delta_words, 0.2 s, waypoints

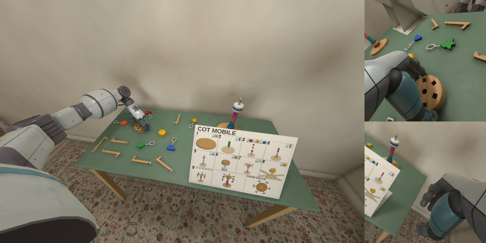R 590 284 120, 0 100 0, 13 0 99, 38, tips 21 29 153, 34 87 154, 9 87 154. L -307 624 644, 0 100 1, -87 -1 50, 81, tips 22 -8 153, 34 -110 155, 9 -109 154. Base. Head 30 42. Camera 646, 0 67 74, 100 0 0

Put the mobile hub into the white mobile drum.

R right 0t500500500i500500500m501500500 L up 2 close 16t501481499i499510500m500510499 B500500500
